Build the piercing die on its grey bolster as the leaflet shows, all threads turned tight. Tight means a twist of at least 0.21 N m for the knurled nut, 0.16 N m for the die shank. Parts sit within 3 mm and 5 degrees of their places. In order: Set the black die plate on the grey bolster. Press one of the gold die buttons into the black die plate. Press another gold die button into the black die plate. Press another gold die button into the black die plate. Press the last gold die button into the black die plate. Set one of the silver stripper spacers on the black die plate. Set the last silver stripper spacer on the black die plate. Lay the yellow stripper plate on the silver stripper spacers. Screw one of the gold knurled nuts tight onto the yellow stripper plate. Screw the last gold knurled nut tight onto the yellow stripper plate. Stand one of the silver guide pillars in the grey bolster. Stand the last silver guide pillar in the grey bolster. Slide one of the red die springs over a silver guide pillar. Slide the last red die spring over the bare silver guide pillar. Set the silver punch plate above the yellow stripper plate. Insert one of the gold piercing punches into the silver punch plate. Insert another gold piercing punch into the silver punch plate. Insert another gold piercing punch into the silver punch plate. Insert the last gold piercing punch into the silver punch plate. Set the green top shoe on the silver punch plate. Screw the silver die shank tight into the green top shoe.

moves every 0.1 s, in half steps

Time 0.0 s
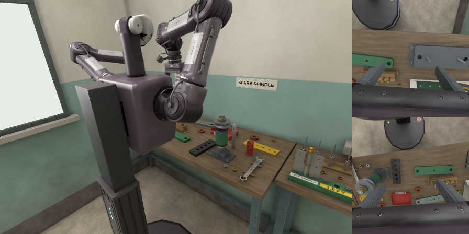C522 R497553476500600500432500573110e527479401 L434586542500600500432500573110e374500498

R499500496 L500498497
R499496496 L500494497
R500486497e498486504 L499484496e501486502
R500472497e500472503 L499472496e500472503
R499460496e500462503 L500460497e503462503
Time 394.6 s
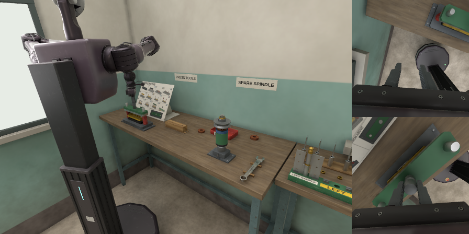C522 R413601577499600499506499400027e462499531 L346565581500600500586499449038e286481540

R500500497499550498500
R503500497499534498500
hold
hold
R502500496498504501511
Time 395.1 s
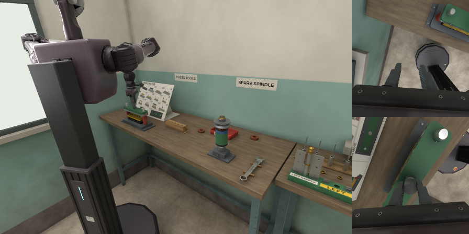C522 R413601577500600499483499401027e463501531 L346565581501600500586499449038e286481540

hold
hold
hold
R500494497
R500472497
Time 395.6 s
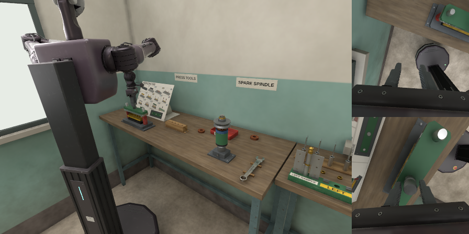C522 R413601577499600498481498402038e463501531 L346565582500600500586499449038e286481540

R505450496
R517434489
R533426481e528452480
R554434471
R565446465
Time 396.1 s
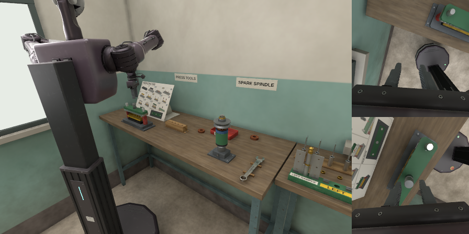C522 R419585574499600499481499402038e472490526 L346565581501600500586499449038e286481540

R569452464e549458459
R565454465e540452457
R551464471
R536476478
R520488489
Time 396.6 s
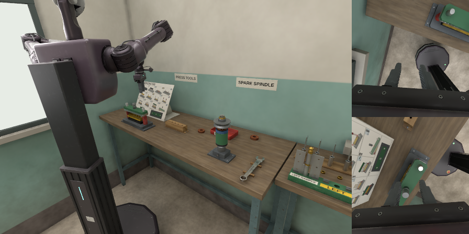C522 R435574566499600499481499402038e484481515 L346564581500600500586499449038e286481540

R506496495
hold
hold
hold
R502498496
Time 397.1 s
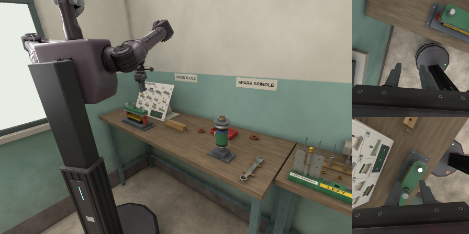C522 R435574566499600498481498402038e484481515 L346565581500600500586499449038e286481540

R503498495
hold
hold
hold
hold
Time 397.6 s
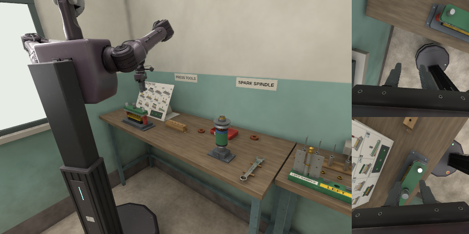C522 R435574566499600498481498402038e485481514 L346565581500600500586499449038e286481540

R502498496
hold
hold
hold
hold
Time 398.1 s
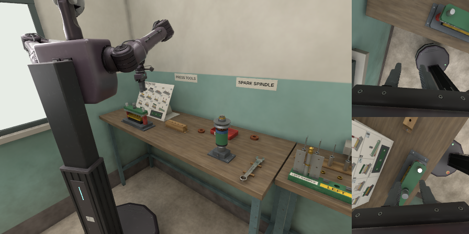C522 R436574566499600498481498402038e485481514 L346565581500600500586499449038e286481540

done
